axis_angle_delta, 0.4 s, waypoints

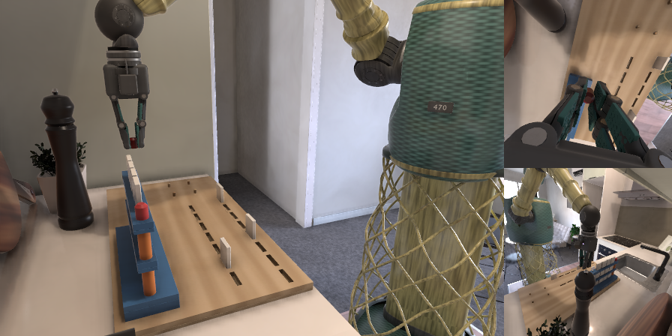R 834 -451 226, 0 0 -100, -88 48 0, 14. Base. Camera 1230 187 381, -74 -60 -30, -63 78 0

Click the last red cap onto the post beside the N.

position: 3.4 3.2 -1.5; rotation: 0.22 -0.97 -0.02 0.2; gripper: 0.0
base: 0.1 0.0 0.0
